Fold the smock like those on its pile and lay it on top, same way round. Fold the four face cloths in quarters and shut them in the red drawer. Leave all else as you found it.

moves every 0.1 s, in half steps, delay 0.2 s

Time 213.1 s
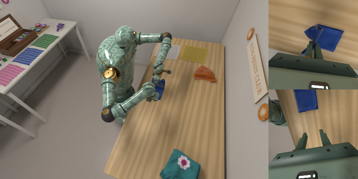C554 R518738400511595528594500465043e449701353 L537751455506599514460515410007e557686516

hold
R496496494502500501500 L490498478509498495500
R493492486 L481498454515498491500e461490424
R490492478503500499500 L473506442519500491500e450500410
R491492481503500499500 L476518446519500491500
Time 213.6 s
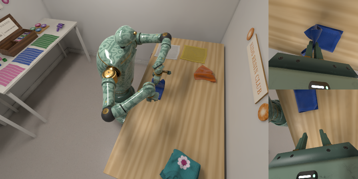C554 R518737400510595528594500465043e449701353 L536751452508598517461519410007e556685513

R493492486503500499500 L479530454517500492500
R493492486503500499500 L481538459512500492500
R494492484503500499500 L485546465510500493500
R494492484503500499500 L488552473509500495500e466550457
R494492484503500499500 L492560483508502497500e483580475
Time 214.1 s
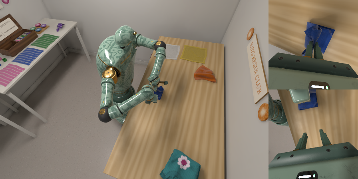C554 R516735395511595531594500465043e444700353 L530758439514594532463535414007e542688492

R494492484 L494560489e495604491
R495494491 L498538495501500498500e498578499
L498514499
L499500502
hold
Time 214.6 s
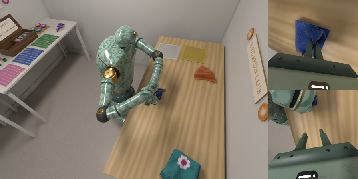C554 R515734391512594532594500465043e441700353 L528771435516592536463539416007e537708485

hold
hold
L498498499494500504513
L497494497486500507527
L496490489480500511500
L491488481475502511500
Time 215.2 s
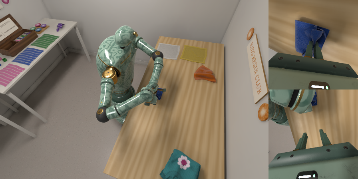C554 R514734391512594532594500465043e441700353 L528771435515593534463537415019e538708486

L489488475476502509500
L489490475482500507500
L491490476483500508500
L491490476483500508504
L494482484484500506500
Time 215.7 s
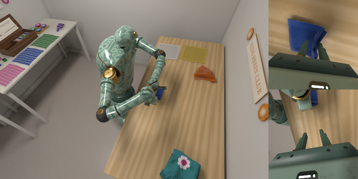C554 R515734391512594532594500465043e441700353 L526768430507599515460517410034e543710491

L495470491487500505500e510500511
L496464494489500504500e510496511
L497466497492500503503
L502466510495500502500
L507464523
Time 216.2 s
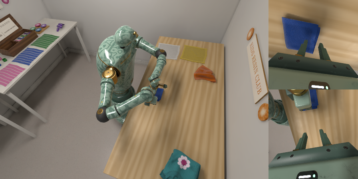C554 R515734391512594532594500465043e441700353 L525762426501600503459503409038e546711494

L511464531
L510464533500500500503
L510464533
L509466530
L507478518
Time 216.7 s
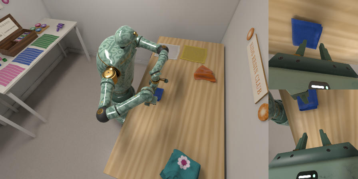C554 R515734391512594532594500465043e441700353 L527753431500600500459500409044e551705500

hold
hold
hold
hold
B501506500
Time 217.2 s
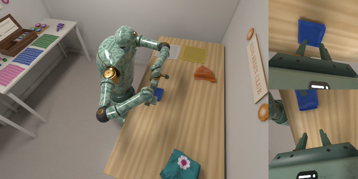C554 R515734391512594532594500465043e441700353 L528748435500600500459500409044e553701504

B501515500
R501498503500500500500 B502527500
B504537501
R500498504 B505547501
L501500503 B505554501
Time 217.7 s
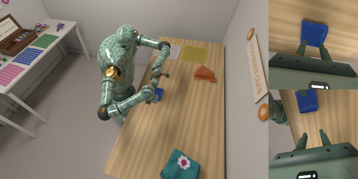C554 R517734396512594532594500465043e444700359 L531749440500600500459500409044e555701509

B506560501
B506565501
B506568501
B506568501
B507566501
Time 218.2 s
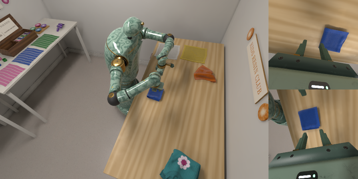C554 R532734426512594532594500465043e460700392 L546749471500600500460500409044e572701542

B506563501
B505558501
B505551501
B504543501
B503533501
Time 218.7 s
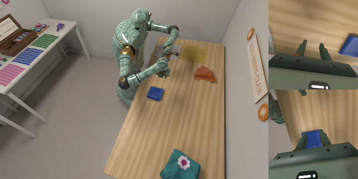C554 R546734455511594532594500466043e473700416 L559749499500600500460500408044e583701567

B502522500
B501511500
hold
hold
hold
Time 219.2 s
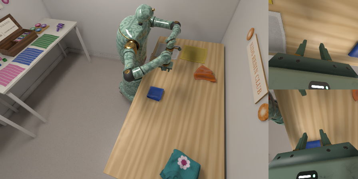C554 R553734469511594532594500466043e480700430 L566749513500600500460500408044e590701582

hold
R541508505492492499500 L535486509498510499500
R582516507486482498500 L570474515497520497500
R604520513481478498500 L589470521497524497500
R602520512479480497500 L587470521497524497500e516504533
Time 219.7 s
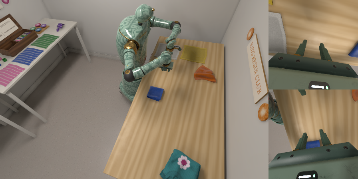C554 R556734469511594531595499468043e483700430 L568747513501600500458500409044e591701583

R598518510480480496500 L583468519497526497500e514506528
R599518508480480496500 L583468519498526495500e511504525
R601518509480478496500 L585470520498524495500e508502521
R603518510480478496500 L585468520497524497500e507500518
R603518510480480496500 L585468520497524497500e505500513
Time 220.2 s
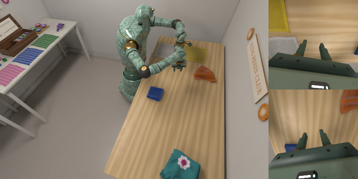C554 R582740471508598516599494487043e512699436 L592740518503600496438499422044e595702591

R603518510480480496500 L583468519498524495500e503500508
R601516509480478496500 L583468519498524495500
R594516509482480496500 L578470517498522495500
R560508507488488497500 L550480511497514497500
R523502501 L515492505
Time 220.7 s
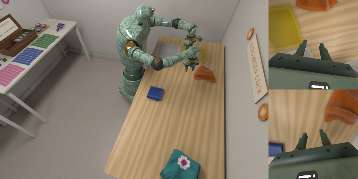C554 R612746474508600500599492511043e540696457 L617731524505600493421499439044e596701594

hold
R498496499499500497500
hold
hold
R506510501496488498500 L497500503501512498500
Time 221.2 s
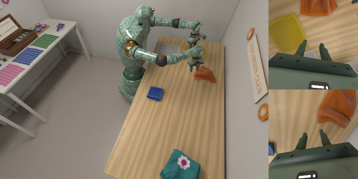C554 R617747474509600496599492514043e542696459 L621729525505600492418499443044e596701594

R513522499493476497500 L494500508503522499500
R517528501490472498500 L494500513502526501500
R518526504490472498500 L494500513502526501500
R518526504492472499500 L494500513502528501500
R517526501492472499500 L493500512504528502500
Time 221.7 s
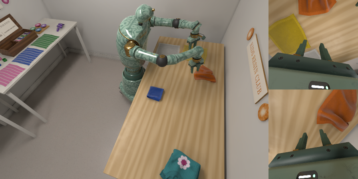C554 R620751474511599493596491528043e543697460 L621730526505600492412500453044e597702595

R517526501491472496500 L493502512504526500500
R517526501491474496500 L494502513503526499500e503498512
R516526503491474496500 L494500513502526501500
R516524503490472498500 L494500513502526501497
R516526503490472498500 L493502512504528502500
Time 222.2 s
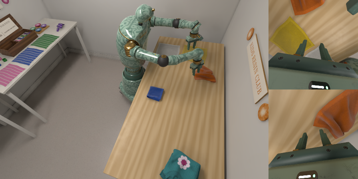C554 R625759475516598488584493554043e546701464 L619730530502600493402501479044e598702598

R517526501491474496500 L494502513504528502500e503492512
R510524502495484498500 L493500510502526501500e504490511
R504520502 L494500508503526499500e503492508
R500520500 L493500506503526499500e502488505
R498520499 L493502506504526500500e500492504
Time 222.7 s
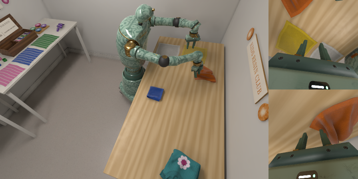C554 R629765475520597485571496570043e547704467 L618731532500600495400500502041e598702600

R498520499 L495502507504526500500
R497522501 L495502507503528499500
R500522500 L495502507503528499500e501494507
R500518500 L495502507504524500500
R497510501 L496500505503514499500
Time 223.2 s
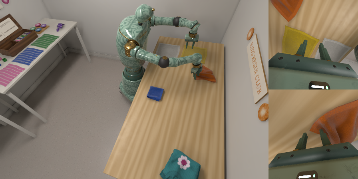C554 R629772475520597485571496570043e548709467 L617732534500600498404501529041e599700602

L497498501500506500500
hold
R500498500 L498498499
hold
hold
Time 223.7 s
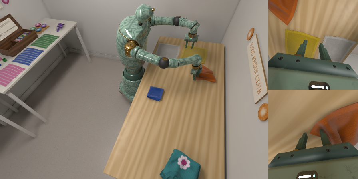C554 R629774475520597485571496570043e548709467 L616732535500600500408500538041e599700602

hold
R499500502
R499504502
R498506499
R498504499
R500504500
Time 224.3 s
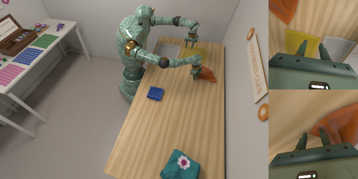C554 R629775475520597485571496570043e548710468 L616732535500600500407500538041e599700602

R499504502
R499504502
R498504499
R498504499
R497504501
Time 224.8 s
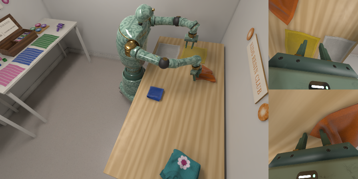C554 R629776475520597485571496570043e548711468 L616732535500600500407500538041e599700602

R499506502
hold
hold
R498504499500500500494
R499504502
R499504502499500502493
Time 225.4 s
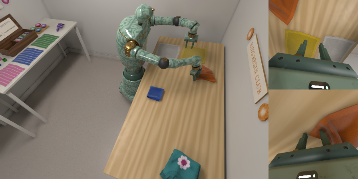C554 R629776475521597485571495570043e548711468 L616732535500600500407500538041e599700602

R501504503
R501504503499500502494
hold
R501506503500500500495
hold
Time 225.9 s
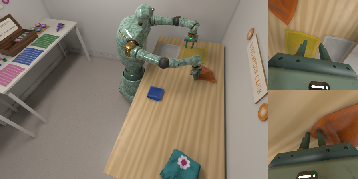C554 R629776476520597485571496570025e548711469 L616732535500600500407500538041e599700602

R501504503500500500495
hold
R501504503499500502493
R501506503499500502493
R501506503500500500495
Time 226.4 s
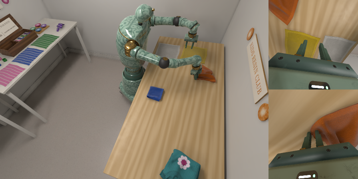C554 R630776476521597486571495570007e548711469 L616732535500600500407500538041e599700602

R502504505
hold
R501506503
hold
hold
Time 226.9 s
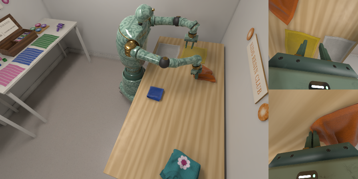C554 R630776477521597485571495570003e549711470 L616732535500600500407500538041e599700602

hold
R488494497500506504500 L502502496500510500500
R475486491500512509500 L502504490500522500500
R471478487500514511500 L501506487502526501500e496498485
R468476488502514510500 L499506487502526501500e496498485
R461482489507514510500 L500508485500524500500
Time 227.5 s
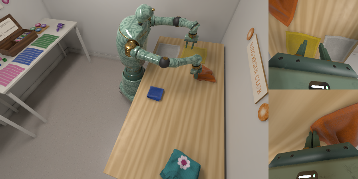C554 R628775476517597485574497567003e549710469 L617732534500600499411500545041e598701601

R456490485509514508500 L501512483500522500500
R454494484511514509500 L502514481501520498500
R452496485511514509500 L502514481501520498500
R453496488512514507500 L502514481498520499500
R453496488512514507500 L502514481500520500500
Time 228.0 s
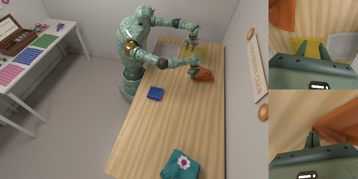C554 R617771472507599490583500556003e542707460 L617736529500600501423500564041e596703594

R454496486512514507500 L500514480500520500500
R454496486509514508500 L500512480500520500500
R451498492507510505500 L496516479498520499500
R452498494504506502500 L493518477499520497500
R452498494502506501500 L490520478501518498500
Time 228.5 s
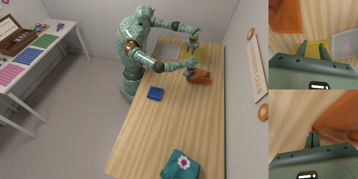C554 R606771469500600499589500547003e536707452 L617739524499600500435499576041e594706589

R451498496499506502500 L489520475500518500500
R451500496499506502500 L491520476500518500500
R452500494500506500500 L491520476500520500500
R452500494500506500500 L491518476500518500500
R452498494500506500500 L491518476498518499500
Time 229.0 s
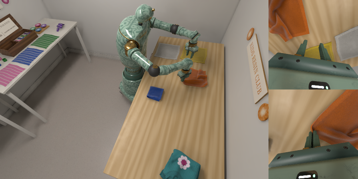C554 R593770467500600500591500542003e525706444 L615745518500600500450500586041e591710583

R451498496501506503500 L491520476498518499500
R456500496501506503500 L490520478501518498500
R472500499 L493510486501512498500
hold
R499498502
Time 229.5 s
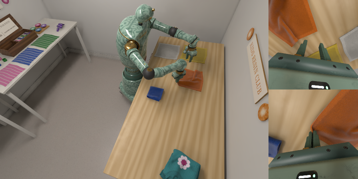C554 R580771466499600500593501537003e514707437 L613751511500600501467499594041e586713576

hold
hold
hold
L487518501497504501500
L474536500496508500500
L470544500496510498500
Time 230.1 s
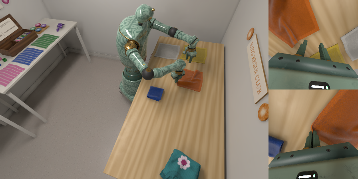C554 R580770466499600500593501537003e514707437 L613751511500600500467500594041e586713576

L470542500496510498500
L470542500496510500500
L472542499497510501500e490544509
L483544499
L494544499
